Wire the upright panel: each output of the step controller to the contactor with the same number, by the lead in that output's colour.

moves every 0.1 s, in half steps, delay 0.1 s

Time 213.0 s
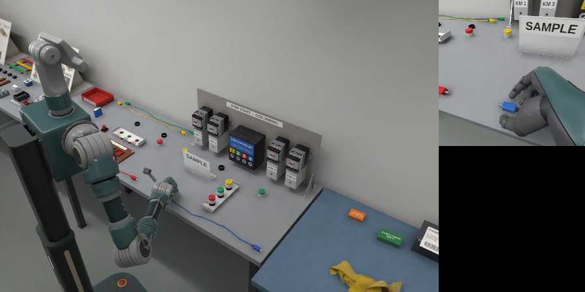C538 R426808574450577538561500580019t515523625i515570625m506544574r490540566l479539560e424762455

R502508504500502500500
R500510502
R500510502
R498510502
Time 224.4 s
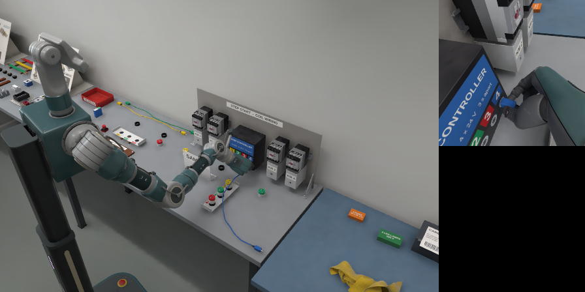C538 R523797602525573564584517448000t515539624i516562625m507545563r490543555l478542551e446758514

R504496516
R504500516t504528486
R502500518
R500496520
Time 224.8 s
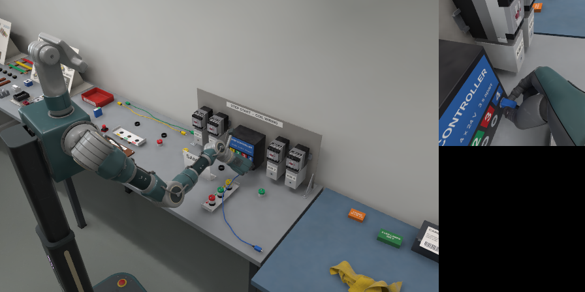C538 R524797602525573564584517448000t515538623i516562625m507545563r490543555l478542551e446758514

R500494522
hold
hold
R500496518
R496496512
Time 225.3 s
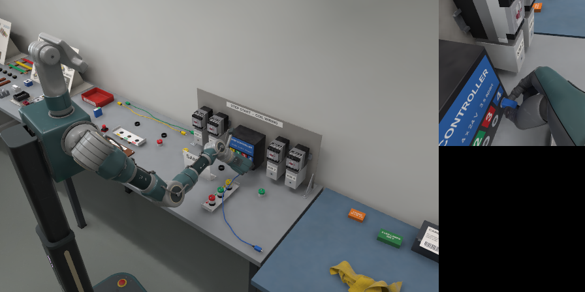C538 R524797602525573564584517448000t514539623i515562625m507545563r490543555l478542551e446758515

R492496506t504521491i504476491
R492496506t501507498i501491498
Rt499499500i501500500
Rt499498500i500500499
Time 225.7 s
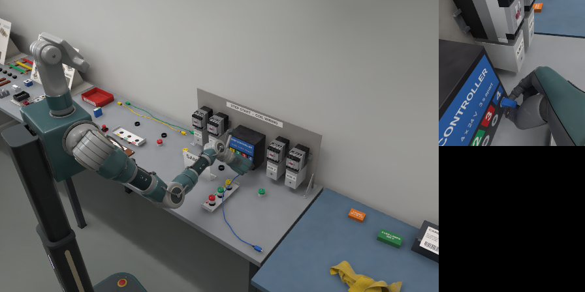C538 R523797602525572564584517448001t514539623i515564626m507545563r490543555l478542551e446758514

Rt500497500i501500499
Rt500497500i500499499
R494496500500498500500t500497500
R488488488496496502500
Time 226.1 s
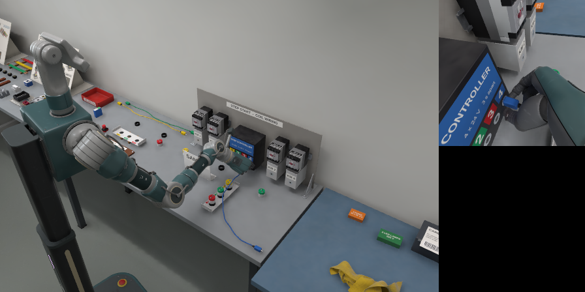C538 R523797603524572565584517449006t513536623i515569625m507545563r490543555l478542551e446758514

R484480472492492504500
R483476456488486504500i501496499e517498452
R487474446484482506500t500494500i501500499m500499502r500499502l500499501
R489472432480480508500t501490501i500505500m500499506r500499504l500498504
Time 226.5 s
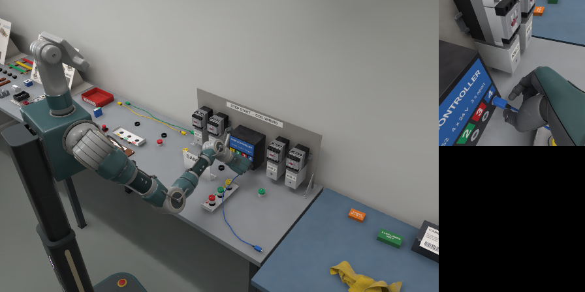C538 R520793596518577561588516454006t513534623i515566625m507545563r490543555l478542551e447759507

R485466422478480508500i500504501r500498507l501497504
R481458416480482506500t502494501m500500506r500499504l501499505
R477452414482484504500m500500506
R477452414484486504500r500500502l500500503e517478420
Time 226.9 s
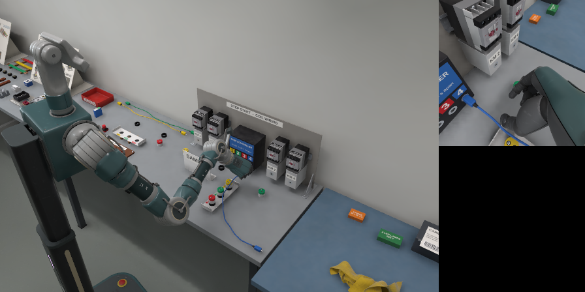C538 R517786578506586550592514464018t515524624i515571626m507544570r490541562l479539556e451757492

R475454416486488504500e515474420
R477462424488490502500r500500502l500500502e509474428
R481472436490490502500r500500502
R487490454490492502500
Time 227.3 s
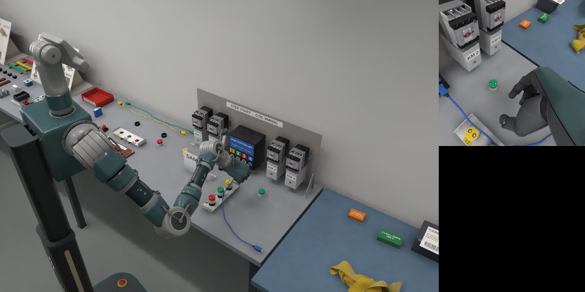C538 R512777560500591542595513471019t515524624i515571626m507544574r490541564l478539559e454752475

R492504472
R496506486496498500500r500499501
hold
hold
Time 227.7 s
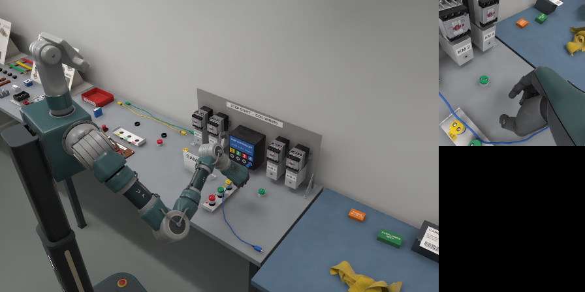C538 R511778555498593538596512474019t515524624i515571626m507544574r490541565l478539559e454750468

hold
B500499503
B501497515
B502494532
B503492548
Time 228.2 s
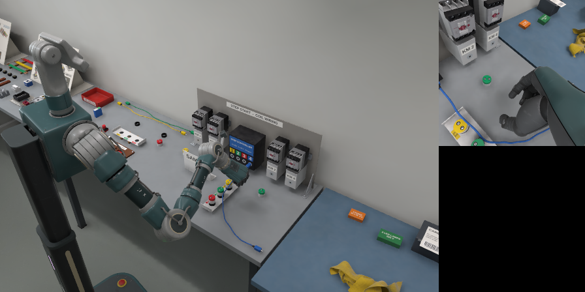C538 R510778558497593538596512477019t515524624i515571626m507544574r490540566l478539559e455750470

R498500502 B503490559
B504488566
B504487569
B504488567
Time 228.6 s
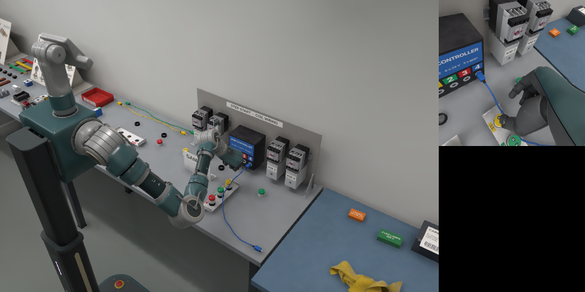C538 R504778583490593537599512495019t515524624i515571626m507544574r490540566l478539559e465750484

B504489562
B503491552
B502493539
B501496523
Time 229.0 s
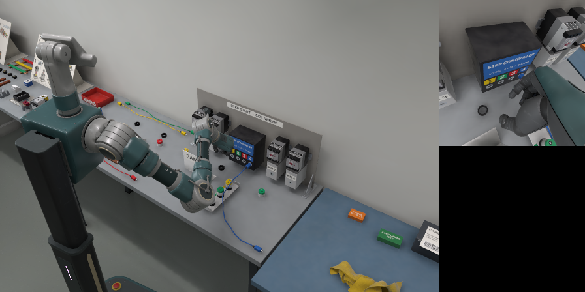C538 R494778605484593534598512512019t515523624i515571626m507544574r490540566l478539559e473750502

hold
hold
R502492486496496498500 B500500500
R508488472490492496500
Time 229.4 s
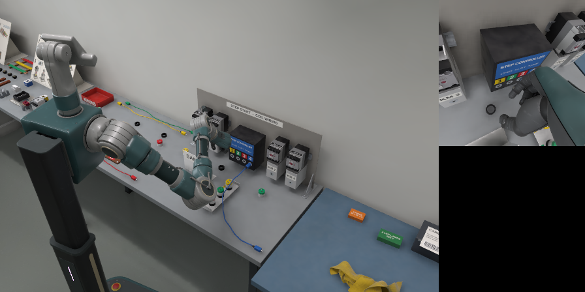C538 R492778608483593533598512515019t515523624i515571626m507544574r490540566l478539559e475750506

R513498452484486496500
R517516436480482494500
R521528422476478492500
R525534414474478490500
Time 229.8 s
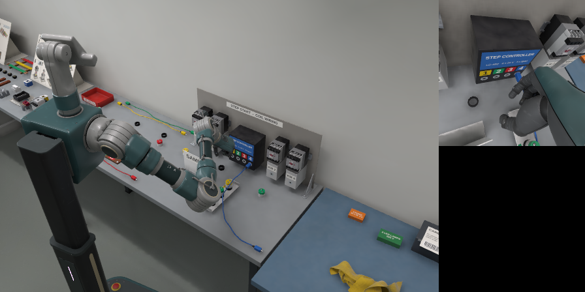C538 R496780596484597519596511525019t515523624i515571626m507544574r490540566l478539559e479745499

R526538410474476486500
R524540410472476486500e521442434
R524538408472478486500
R524536408474478484500
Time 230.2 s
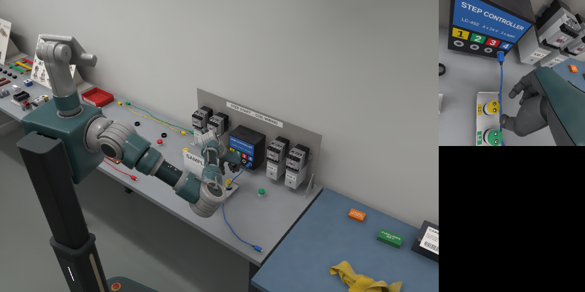C538 R502788575492600497591508540019t515523624i515571626m507544574r490540566l478539559e483735485

R524532406476476482500
R524530406476476482500
R524526404476478482500
R524524404476478480500
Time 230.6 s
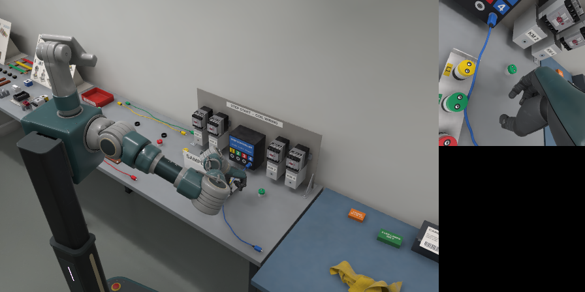C538 R509796554507597478584506554019t515523624i515571626m507544574r490540566l478539559e486720473

R524520404478478478500
R524518402478478478500
R524514402480478478500
R522512400480478476500
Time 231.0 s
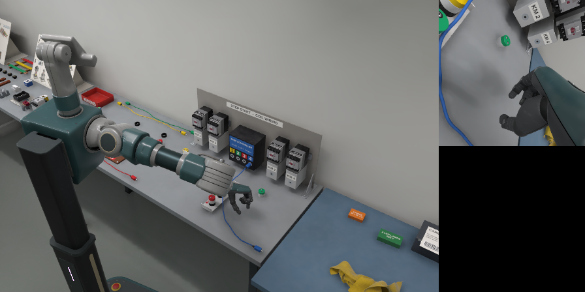C538 R516801531527590465574503567019t515523624i515571626m507544574r490540566l478539559e491700471

R522512400480478474500
R522514400482478476500
R520514410486480478500
R517514424488484480500
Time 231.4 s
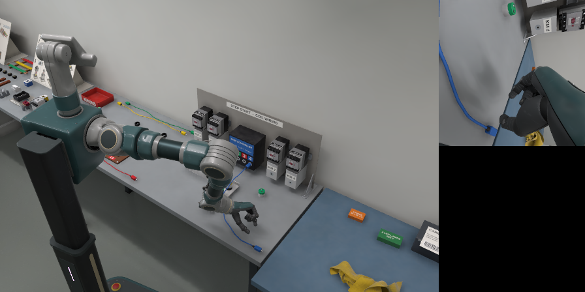C538 R522803509548578460563501578019t515523624i515571626m507544574r490540566l478539559e493688477

R507520448490490484500
R501522470494494490500
R500514486
hold
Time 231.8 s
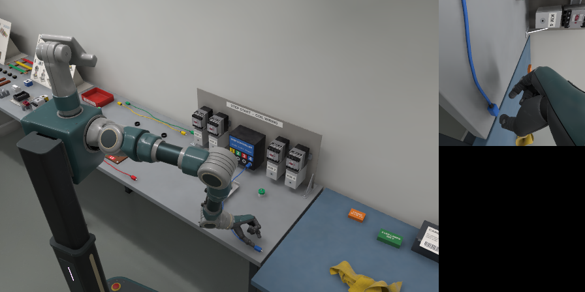C538 R524807499558571460557500582019t515523624i515571626m507544574r490540566l478539559e492693474

hold
hold
hold
R498500500
R500504498
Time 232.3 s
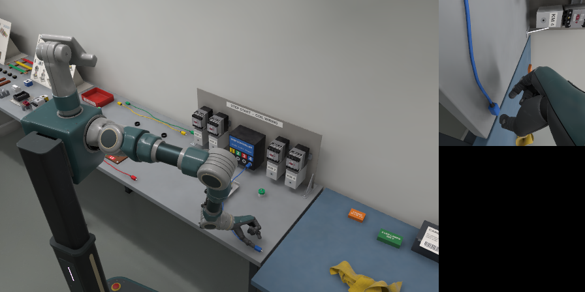C538 R525808499558571460557500582019t515523624i515571626m507544574r490540566l478539559e492693473

R502506496
R502508496500502498500
R502508496
R502508494
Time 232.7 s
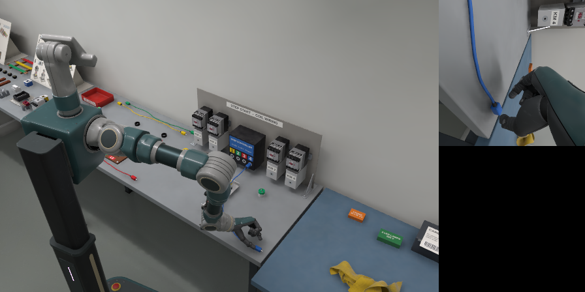C538 R525809498558571459558500582019t515523624i515571626m507544574r490540566l478539559e491695472

R502508494
R504508496500502500500
R504506496
R502506496
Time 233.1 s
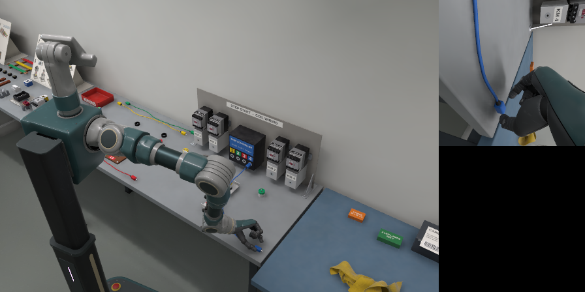C538 R527811497558571459558500581019t515523624i515571626m507544574r490540566l478539559e490697470

R502508496
R502508496
R502508498500502500500
R500510500
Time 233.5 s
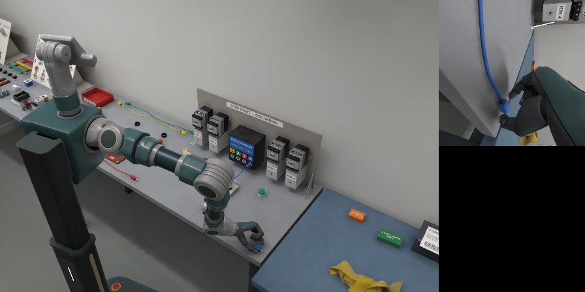C538 R527813496558570459558500581019t515523624i515571626m507544574r490540566l478539559e489699469

R500510500
R500510498
R498512498
R498498500
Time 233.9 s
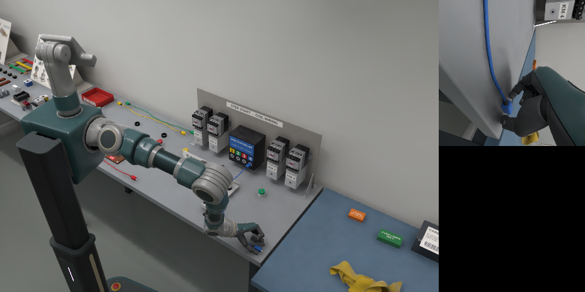C538 R528815497558570458559499581019t513523624i515570625m507544574r490540566l478539559e488702467

Rt503500500
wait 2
Rt502500500
hold
Rt501505500i499494500
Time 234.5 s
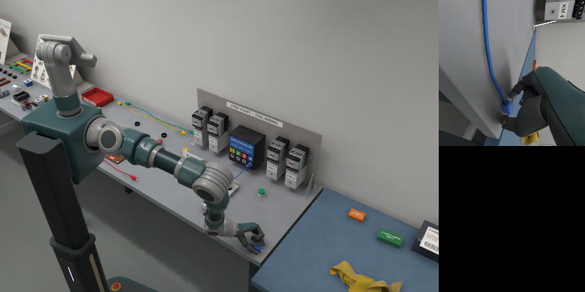C538 R528815497557571458559500581019t514523624i515571626m507544574r490540566l478539559e489702468

R498498498i500494500
Ri500494500
R498500500t501504500i501494500
Rt501504500i501494500
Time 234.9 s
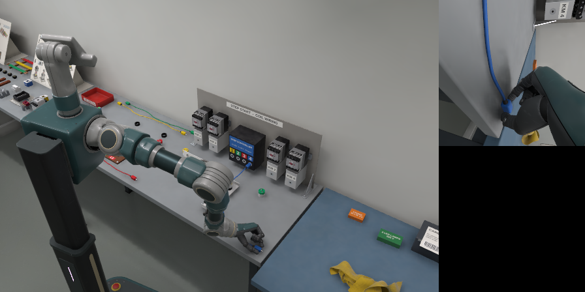C538 R528815496557571458559500581011t514528624i515564626m507544574r490540566l478539559e489701468

Rt501504500i501493500
Rt501504500i501493499
Rt501504500i501492499
Rt501503499i501494498
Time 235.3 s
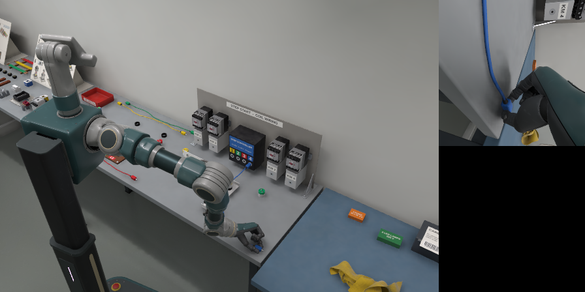C538 R528815496558570458559500581005t515531624i516559626m507544574r490540566l478539559e489701468

Rt502516495i503483494m500500498r500500498l501500499
Rt503527489i505473487m500500497r500500497l501500497
Rt504531486i506469483m500500497r500500497
Rt504531486i506468483m500500497r500500497l500500498
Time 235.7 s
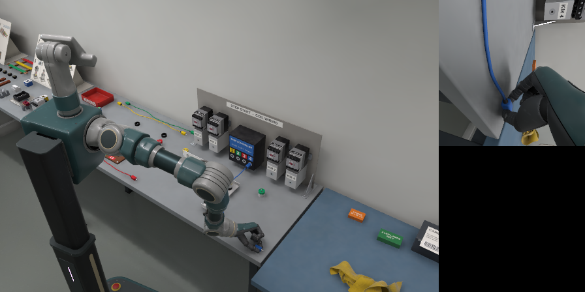C538 R528815496558570458559499581002t515534624i516557626m507544571r490540563l479540557e489701468

Rt504530487m500500497r500500497l500500498
Rm500500497r500500497l501501498
Rm500500497r500500497l501501498
hold
Rt502517494i503481493r500500499
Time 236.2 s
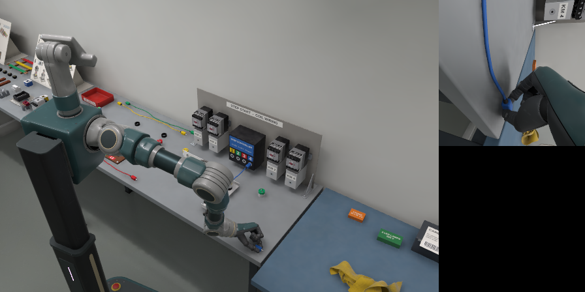C538 R528815496558570459559499581002t514534624i516557626m507544567r490540560l479540554e489701468

Rt500502500i500498500m500500501r500500501l500500501
Rt500499500i500501500
Rt500499500i500501500
Rt500499499i500502499m500500501
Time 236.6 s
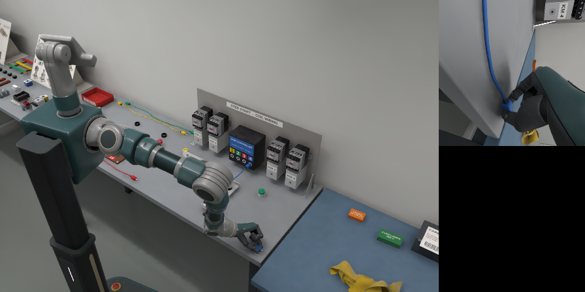C538 R528815496557571458559500581004t514532624i516558626m507544567r491540560l479540554e489701468

Rt500498499i500503499
Rt501493500i500510500m500500502r500500502l500500501
Rt501490501i500514500l500500502
Rt501493501i500514500m500500502
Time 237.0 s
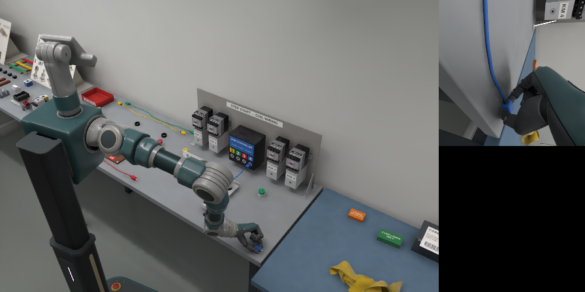C538 R528815496557571458559500581009t514528624i516561625m507544569r491540561l479540555e489702468

Rt501495500i499510499m499500502r500500502l500500502
Ri499502500m499499504
Ri500497500r500500502l500500502
Rt502498501i500495501r499500502
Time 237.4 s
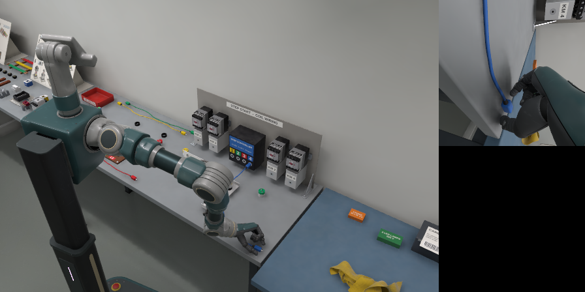C538 R528815496557571458559500581023t514522624i515576625m506544572r491540563l479540557e489702468

R498498500t502499501l500499501
Rr500500502
Rt503500500l500499501
R496494500
